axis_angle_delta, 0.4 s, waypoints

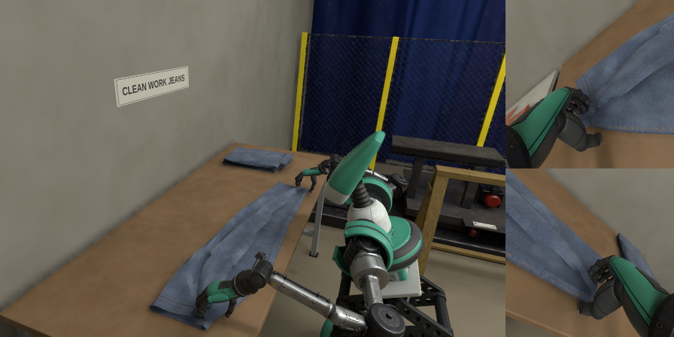R 448 -413 829, 18 0 -98, 98 -3 18, 54, tips 15 13 124, 21 81 125, 4 82 125, -13 82 122, -27 83 109. L 509 527 830, 14 1 -99, -98 -12 -14, 58, tips 15 -13 124, 20 -90 124, 4 -81 125, -13 -81 122, -28 -85 110. Base. Camera 166 1230 1620, 31 -87 -39, -94 -35 4

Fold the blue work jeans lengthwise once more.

right position: -2.5 0.1 1.0; rotation: 0.03 0.98 -0.20 7.9; gripper: 5.5; thumb: 0.0 -0.1 0.0; index: 0.0 0.1 0.0; middle: 0.0 0.1 0.0; ring: 0.0 0.1 0.0; little: 0.0 0.1 0.0
left position: -2.4 0.2 1.8; rotation: -0.10 0.98 -0.19 6.9; gripper: 5.7; thumb: 0.0 0.1 0.0; index: 0.1 0.7 0.2; middle: 0.0 -0.1 0.0; ring: 0.0 -0.1 0.0; little: 0.0 -0.1 0.0
base: 0.0 0.0 0.0
